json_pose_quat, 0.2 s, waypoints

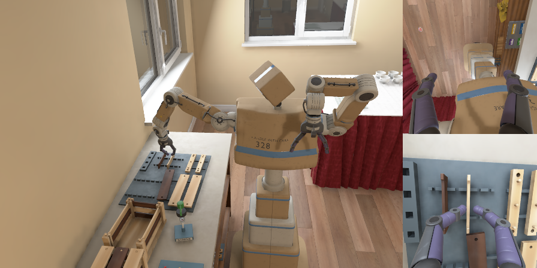R -192 -649 83, -26 8 -96, 6 100 7, 12, tips 0 -15 146, 0 14 147. L 250 132 439, 0 0 -100, 0 -100 0, 126, tips 0 75 146, 0 -74 147. Base. Camera 1541 -80 1271, -85 -17 -50, -17 98 -6
{"right": {"position": [-0.192, -0.649, 0.083], "rotation": [0.132, -0.027, -0.990, -0.038], "gripper": 0.012, "thumb": [0.000, -0.015, 0.146], "index": [0.000, 0.014, 0.147]}, "left": {"position": [0.250, 0.132, 0.439], "rotation": [0.000, -1.000, 0.000, 0.001], "gripper": 0.126, "thumb": [0.000, 0.075, 0.146], "index": [0.000, -0.074, 0.147]}, "base": [0.000, 0.000, 0.000]}

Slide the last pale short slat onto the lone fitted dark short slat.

{"right": {"position": [-0.192, -0.649, 0.078], "rotation": [0.132, -0.028, -0.990, -0.038]}}
